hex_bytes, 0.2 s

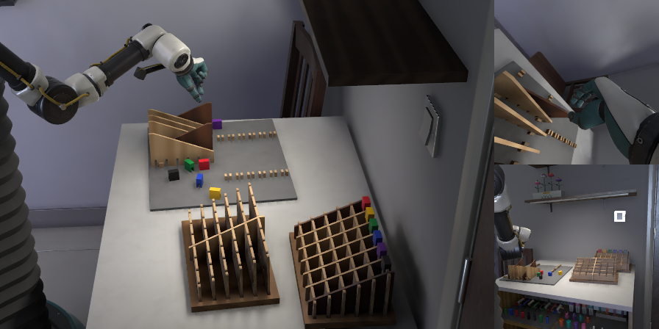R -144 934 1865, 37 92 11, -11 -8 99, 16, tips 15 31 124, 23 62 126, 6 62 125, -10 40 66, -22 39 60. Base. Camera 1067, -1 53 85, 100 1 0

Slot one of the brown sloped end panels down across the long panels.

84B7CD8B281E7DF7F0D5F800800800800800800800800800800800800800800800800800800
